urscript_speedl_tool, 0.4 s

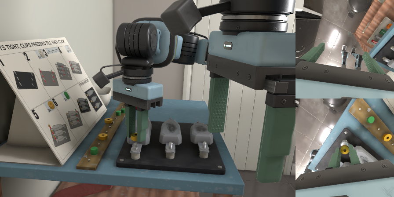R -19 231 560, 1 100 0, -72 0 69, 24. L 106 120 277, 0 100 0, -16 0 99, 110. Base. Camera 303, 1 25 97, 100 -3 0

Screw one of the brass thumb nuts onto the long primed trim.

speedl(in_tool([0.000, -0.001, 0.030, -0.02, 0.00, -0.42]), a=5) # right
rq_move(255) # right
speedl(in_tool([0.000, 0.000, 0.000, 0.00, 0.00, 0.00]), a=5) # left
rq_move(0) # left
set_base([0.000, 0.000, 0.000])
